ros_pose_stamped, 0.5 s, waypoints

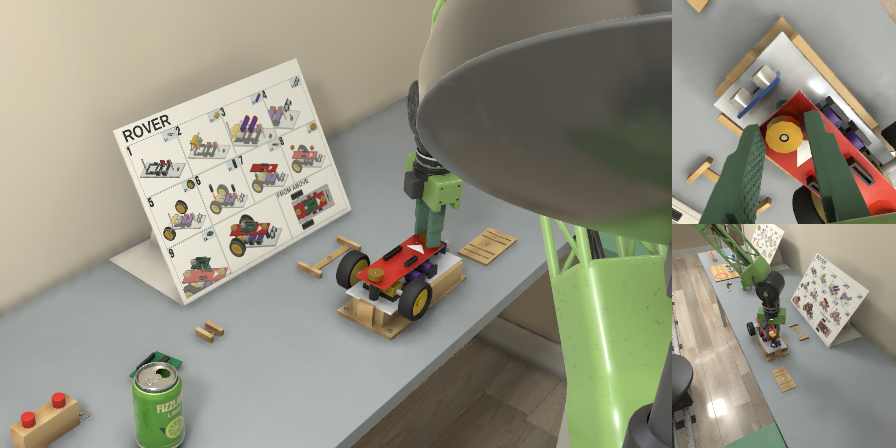R 889 -124 885, -1 0 -100, -100 -4 1, 32. Base. Camera -384 533 1794, 79 -31 -53, -34 -94 4
pose: {position: {x: 0.8892, y: -0.1236, z: 0.8849}, orientation: {x: 0.723, y: -0.691, z: -0.004, w: 0.002}}
gripper: {position: 0.0322}
base: {forward: 0.0000, left: 0.0000, turn_left: 0.000}

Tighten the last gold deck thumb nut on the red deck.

pose: {position: {x: 0.8891, y: -0.1235, z: 0.8848}, orientation: {x: 0.935, y: -0.356, z: -0.002, w: 0.001}}
base: {forward: 0.0000, left: 0.0001, turn_left: 0.000}
